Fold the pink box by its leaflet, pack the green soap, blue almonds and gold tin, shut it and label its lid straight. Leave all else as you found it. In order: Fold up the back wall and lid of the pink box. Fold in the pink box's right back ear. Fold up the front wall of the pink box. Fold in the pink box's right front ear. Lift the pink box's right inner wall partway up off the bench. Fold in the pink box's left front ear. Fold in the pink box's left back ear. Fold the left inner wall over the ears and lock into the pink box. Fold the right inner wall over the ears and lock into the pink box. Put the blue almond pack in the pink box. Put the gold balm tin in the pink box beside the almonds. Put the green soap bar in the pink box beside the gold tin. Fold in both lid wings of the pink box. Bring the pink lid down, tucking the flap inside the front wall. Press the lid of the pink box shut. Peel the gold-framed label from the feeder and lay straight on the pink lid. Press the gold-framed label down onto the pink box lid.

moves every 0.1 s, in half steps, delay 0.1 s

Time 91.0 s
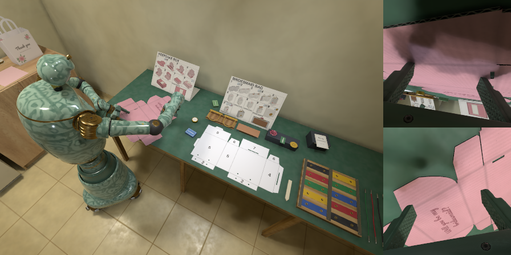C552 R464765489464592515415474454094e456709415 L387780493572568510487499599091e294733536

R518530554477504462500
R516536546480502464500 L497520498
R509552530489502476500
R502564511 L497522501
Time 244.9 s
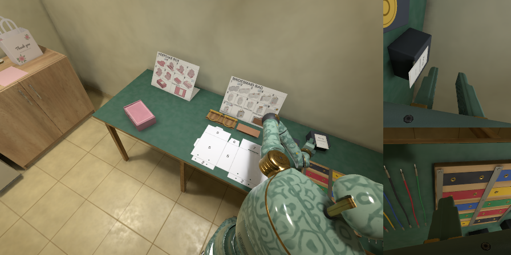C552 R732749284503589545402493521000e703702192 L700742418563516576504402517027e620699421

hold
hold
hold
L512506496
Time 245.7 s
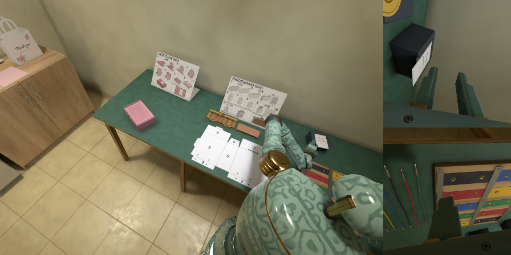C552 R732749284503589545402493521000e703702192 L706745417564516576504402517027e626701418

L580546481e573518457
L570546493e561520459
L558548507e547520463
L540540513
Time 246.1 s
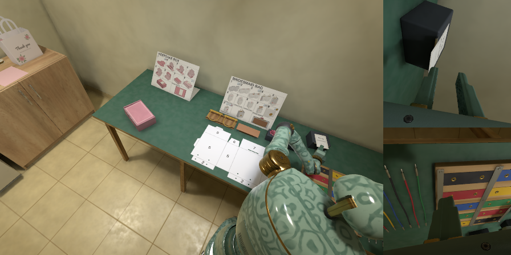C552 R732749284503589545402493521000e703702192 L723755414565515575504401516027e641706409

L524524510
L510510504
hold
L498500500
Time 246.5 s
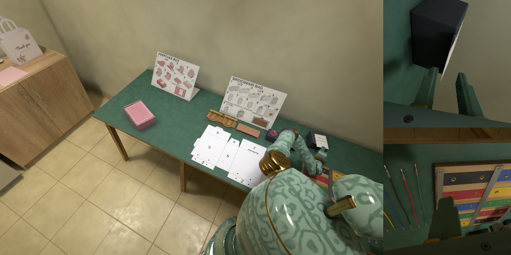C552 R732749284503589545402493521000e703702192 L730762416565515575504401516027e646709405

hold
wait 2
L508502514
L518504528500500500491
L523506532
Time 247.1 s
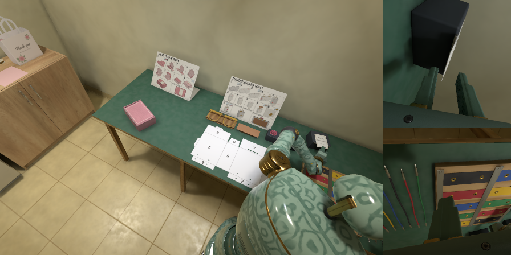C552 R732749284503589545402493521000e703702192 L731762418565516575505402517027e646709405

L524506530
L514502518
hold
hold
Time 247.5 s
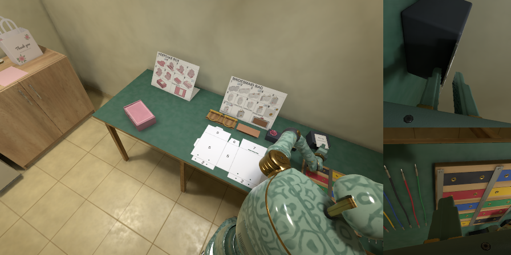C552 R732749284503589545402493521000e703702192 L735763424565516575505401516018e648709403

L498498500500500500482
hold
hold
hold
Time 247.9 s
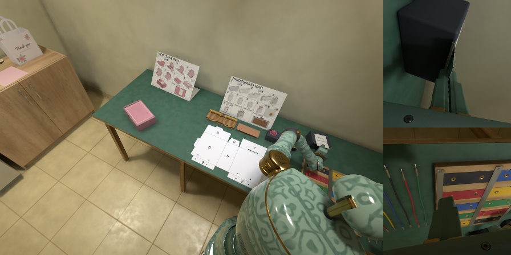C552 R732749284503589545402493521000e703702192 L735762424565515575504401516000e648709404

hold
hold
L498488496
L498468492496502500500e494474514
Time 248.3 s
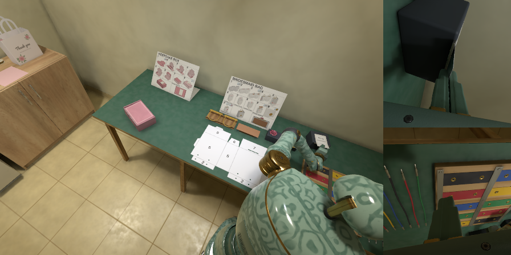C552 R732749284503589545402493521000e703702192 L735762424565515575504401516000e648709403

L492442474498510500500e484458526
L485428454500520500500e471452536
L479432436500528500500e463454537
L473444420500534500500e461460533
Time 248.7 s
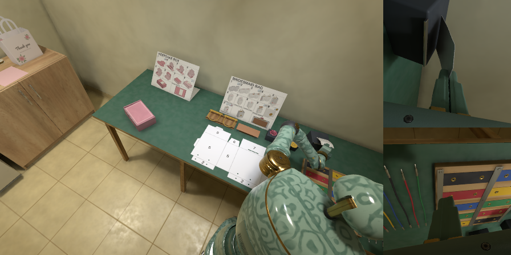C552 R732749284503589545402493521000e703702192 L733750416572516567506402516000e644701409

L463462407500536500500e464474525
L456478399500538500500e468486519
L454486395500538498500e474494516
L454492395500540498500e470508514
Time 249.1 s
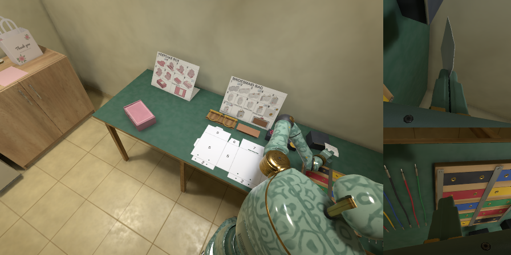C552 R732749284503589545402493521000e703702192 L725743396588516545511402514000e636695415

L452490395500540500500
L448488393500538500500
L450490391500538498500e484516506
L452492393500538498500
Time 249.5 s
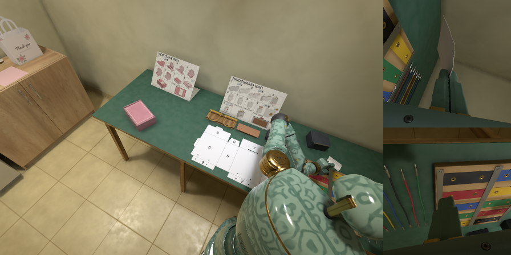C552 R732749284503589545402493521000e703702192 L714740372597516518514402511000e631696417

L450492395500538500500
L452490401500536500500e496514500
L461492423500528500500e496516500
L475496450500520498500e502508498
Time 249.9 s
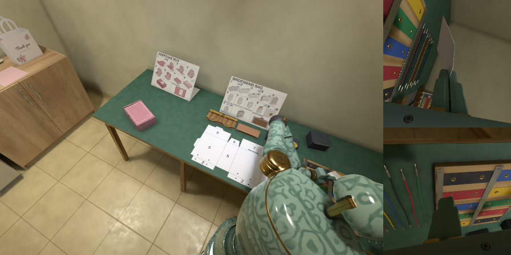C552 R732749284503589545402493521000e703702192 L705739353599516495517402507000e629699417

L488500474
L496500492500504500500
hold
hold
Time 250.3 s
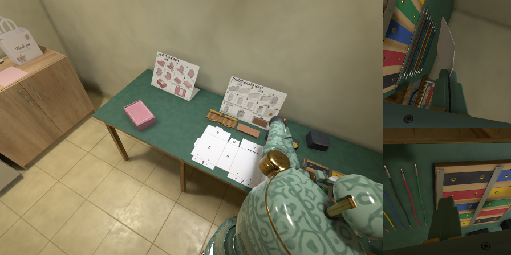C552 R732749284503589545402493521000e703702192 L702738346598516486517402505000e630700417

hold
hold
B499501500
B497503500
B493505501
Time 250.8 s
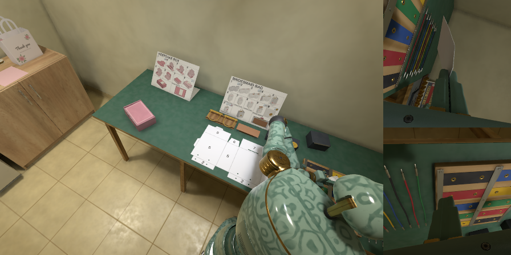C552 R732749284503589545402493521000e702702192 L701738346598516486517402505000e629700417

B490508502
B486511502
B483514502
B479517502
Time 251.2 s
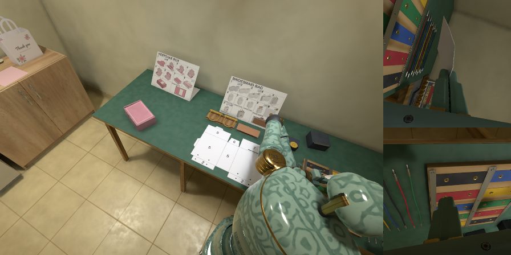C552 R727749286503589545402493520000e698702195 L696738349598516486517402505000e624700419

B476520503
B474522503
B471524503
B468526504
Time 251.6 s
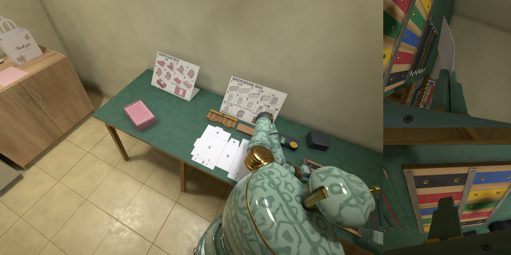C552 R716749292503589545402493520000e686702200 L685738354598516487517402506000e610700424

B465528504
B463530504
B461531505
B460533505
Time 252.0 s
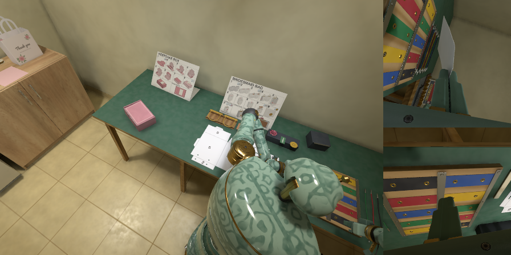C552 R698749300502589545402493519000e669702208 L666738361598516488517402506000e590700432

B458534505
B457535505
B456536506
B456536506
